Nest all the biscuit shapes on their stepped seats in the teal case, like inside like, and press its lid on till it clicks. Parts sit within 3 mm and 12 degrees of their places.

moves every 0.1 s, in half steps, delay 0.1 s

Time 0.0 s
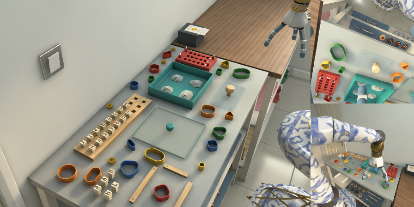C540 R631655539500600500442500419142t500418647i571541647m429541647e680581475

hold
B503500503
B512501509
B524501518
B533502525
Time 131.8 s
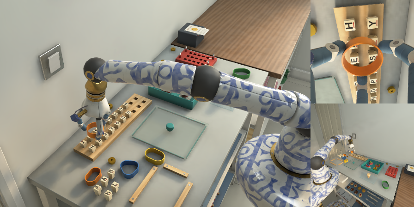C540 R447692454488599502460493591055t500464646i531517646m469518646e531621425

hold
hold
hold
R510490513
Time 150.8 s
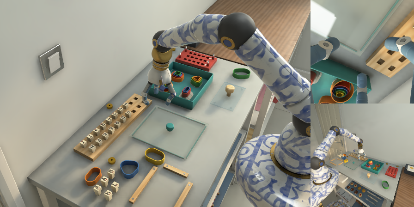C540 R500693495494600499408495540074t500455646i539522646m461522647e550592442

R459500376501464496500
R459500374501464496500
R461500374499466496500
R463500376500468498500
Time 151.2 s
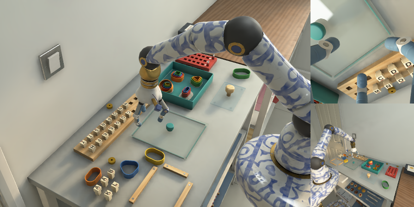C540 R492694468497600500401497513074t500455646i539522646m460522647e550589429

R461500376500468498500e494506442
R462504378500472498500
R465516388500476498500
R471528405500482498500
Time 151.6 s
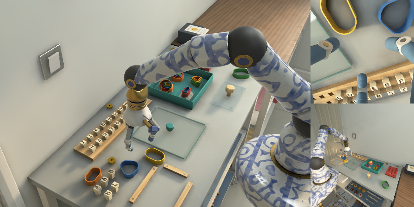C540 R483694441499600500401499490074t500455646i539522646m460522647e549590417

R482532440500488500500
R493532475500494500500
R499520494
hold
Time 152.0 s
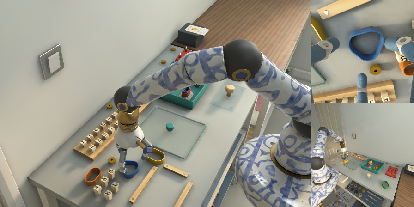C540 R479700427500600500402500480074t500455646i539522646m460522647e546595411

hold
hold
R497504496i499500500m501500500
R495508493t500504500i495497499m506497499
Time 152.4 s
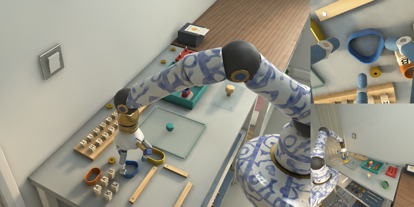C540 R479701427500600500402500480074t500455646i539522646m460522647e546595411

R497516492t500500501i499500500m501500500
R499522494t500500501
R499524496t500499500
R500522500
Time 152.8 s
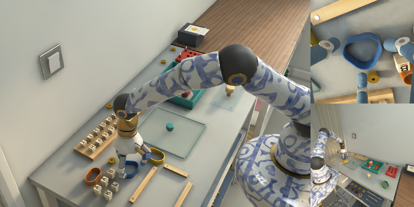C540 R478705425500600500402500480072t500455647i538522646m462522646e544597411

R500516500
R500508500
R500502500
hold
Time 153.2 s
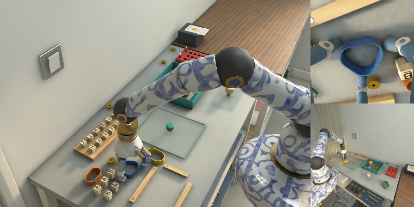C540 R478708425500600500402500480072t500456646i538522646m462522647e543599411

hold
Rt500505500i496497500m504498500
hold
Rt500505500m504497500
R500500500t500505500i496498500m504497500
Rt500505500i496498500m504497500
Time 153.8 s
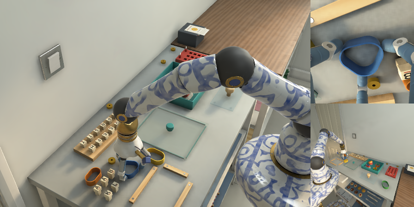C540 R478708425500600500402500480062t500461647i534520646m466520647e543599411

Rt500501500i499500500m501500500
Rt500503499i496497499m505497499
hold
R500486502
R503460504m504498499
R513438522
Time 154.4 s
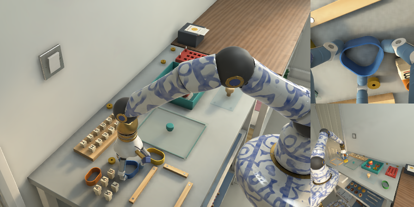C540 R478707425500600500402500480061t500462646i534519646m467519647e543598411

R531430554i496498499
R546442587500498500500
R556468606e532464542
R562490615e524474543
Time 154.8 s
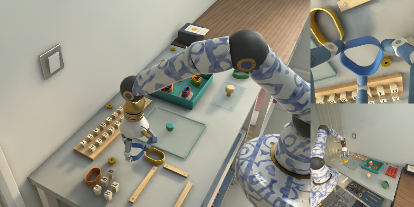C540 R484694436499600500402499479060t500462646i533519646m467519647e551589416

R564498617500498498500
R566500616
R566500616502498500500
R564498617502498500500
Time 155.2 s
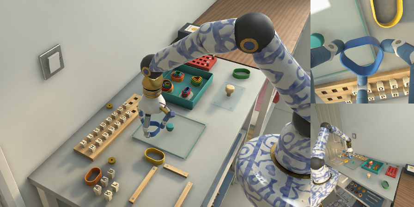C540 R498693461500600499403500478060t500462646i533519646m467519647e555584427

R564498615
R564500615500498498500e509506553
R564500615e507510554
R564500617502498500500
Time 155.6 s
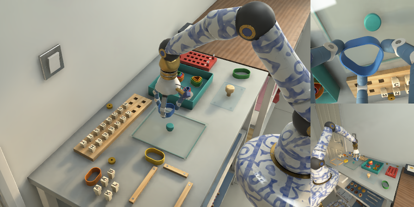C540 R514693489500600499403500476060t500462646i533519646m467519647e559584443

R564500617502498500500
R564500615502498500500
R564500615502498500500
R564500615502498500500
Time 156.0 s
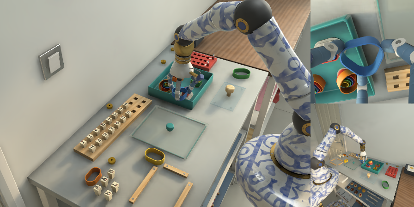C540 R526693511500600499403500475060t500462646i533519646m467519647e562586454

R566500614500498500500e513536567
R563502611500498500500
R556506602502498500500
R545510579
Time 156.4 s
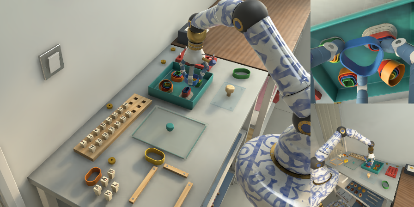C540 R541693539500600499404500473060t500462646i533519646m467519647e566597473

R527514549m503497499
R511514523
hold
R500500502
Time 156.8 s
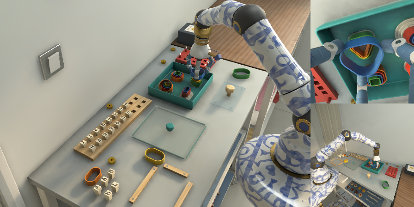C540 R546696549500600499404500473060t500462646i533519646m467519646e568601478

R500498500
hold
R500504500
R498510500
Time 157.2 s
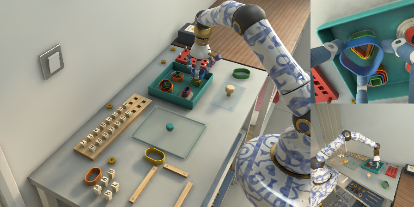C540 R546696549500600500404500473060t500462646i533519646m466519646e568601478

R496522499500498500500
R498536498
R500540500
R500532500
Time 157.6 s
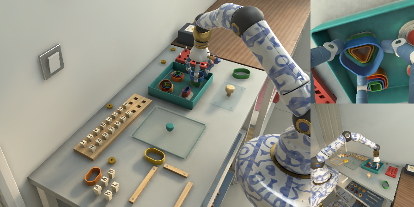C540 R546701549500600500404500472060t500462646i533519646m466519646e567603479

R500522500
R500512500
R500506500
R500504500
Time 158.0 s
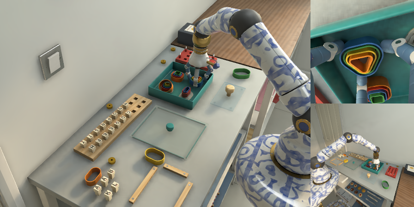C540 R546706549500600500404500472060t500462646i533519646m466519646e567605480

R500504500
hold
hold
Rt500502500i498498500m503499500
Rt500501500i499499500m501500500
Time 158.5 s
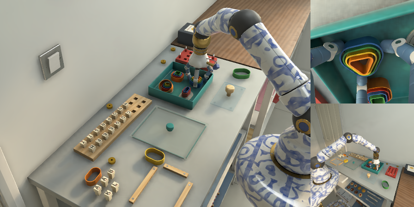C540 R546707549500600500404500472060t500462646i533519646m466519646e567606480

Rt500499500i501500500m499500500
Rt500499500i501501500m499500500
Rt500498500i502501500m498501500
Rt500497500i502502500m498501500
Rt500496500i503502500m497502500
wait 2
Rm499501500
R500496500
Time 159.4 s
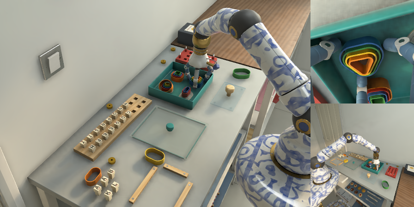C540 R546707549500600500404500472070t500457647i537522646m463521647e567606480

R500474500502504500500
R496450497504512501500
R478432485510530503500
R456430475519550504500
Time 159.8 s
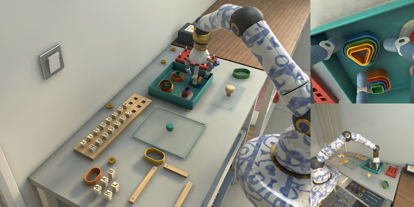C540 R545700548499600503402500479071t500457647i537522646m462521647e567602478

R441446467523560503500e455464419
R433470464525564503500
R429486463525564503500
R430496461525564505500
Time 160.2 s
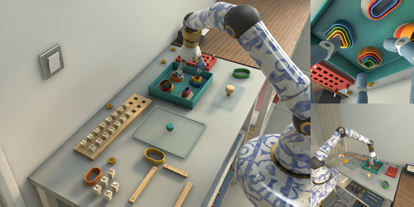C540 R530690541503598522404496529071t500457647i537522646m462522647e555595458

R428500461525564505500
R424502460525564505500
R422506460523560503500
R428512461521550503500
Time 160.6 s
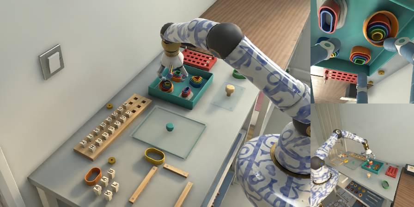C540 R515690532514593535428485568071t500457647i537522646m462522647e541604443

R450520472514534502500
R474522485508518501500
R491514495502508502500
hold
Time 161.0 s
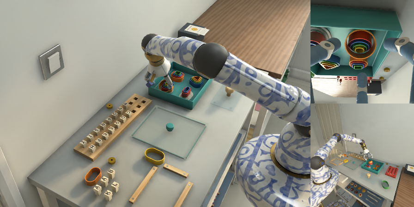C540 R508694529519590539441479578071t500457647i537522646m462522647e536612439

hold
hold
R506502501504498501500t500502500i498499500m502499500
R512504502507498505500t500504500i496497500m505498500
R513510506507498505500t500502500i499499500m502499500
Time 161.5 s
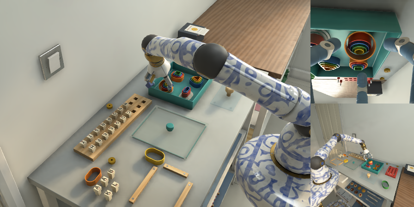C540 R508694529519590540441478578070t500457647i537522646m462521647e536612438

R511520511e496510497
R508528513
R506530513
R506526513
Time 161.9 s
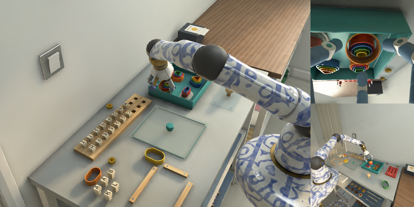C540 R510698531516589542441474577066t500459647i536520646m465520647e535613437

R505522509
R503512506
R501506504
hold
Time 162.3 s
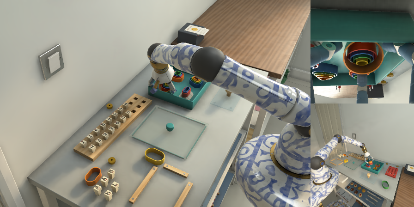C540 R511703533516589542441474577066t500459647i536521646m465520647e535615440

hold
hold
Rt500505500i496498500m504498500
hold
Rt500505500i496498500m504497500
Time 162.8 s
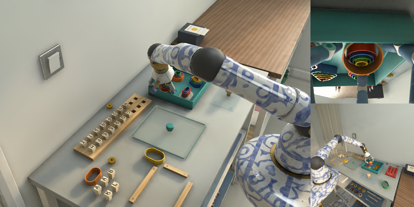C540 R511703533516589542441474577065t500460647i535520646m465520647e535616440

Rt500505500i496498500m504497500
Rt500500499i501500500m501499500
Rt500503499i496497499m504498499
Rt500507498i491495498m509495498
Rt500509498i489494497m510494497
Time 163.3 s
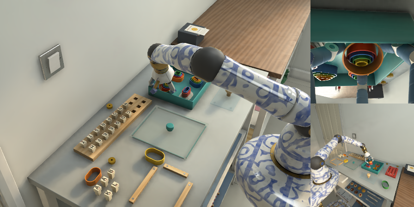C540 R511703533516589542441474577058t500463646i533519647m468518647e535616440

R500498500
R500494500496500503500
R500490502489500508500i492494498
R503482506481498511500
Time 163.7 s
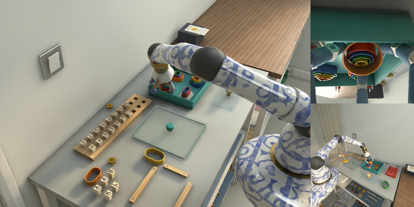C540 R511703533516590541441475577055t500465646i531519646m469517646e535615440

R505476507471492512500
R510472511459480513500
R510474515452466516500
R512480517452450516500
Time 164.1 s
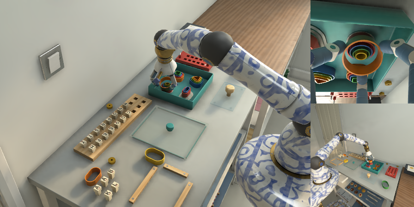C540 R512698534503598518435488575055t500465646i531518646m469517646e546607458

R510488515458444516500
R508496511471452512500
R505500507483466508500
hold
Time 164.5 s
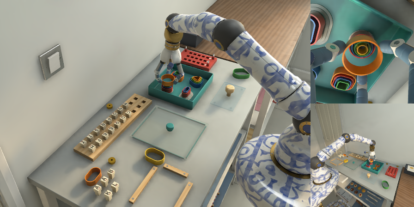C540 R513695536493599493414497552055t500465646i531518646m469517646e554610472

hold
hold
R496508499504500497500
R494518497505500495500
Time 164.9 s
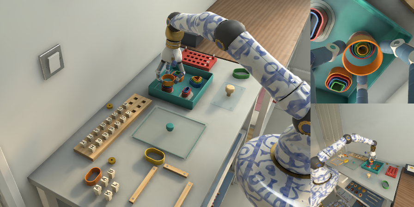C540 R513695536491599489411497546055t500465646i531518646m469517646e555611474

R494530497505500495500
R498540500
R500538500e490518499
R500528500e492514499
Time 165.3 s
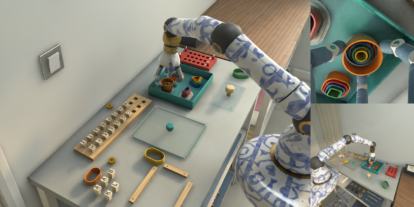C540 R512703536494600492411498545055t500465646i531518646m469517646e552615473

R500516500e496508499
R502510500
hold
R500500502
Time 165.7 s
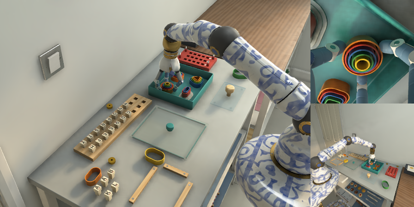C540 R512706536494600493411498545055t500465646i531518646m469517646e551616473

R502500502
R502502502498500502500
R502502500497500504500
R500502500
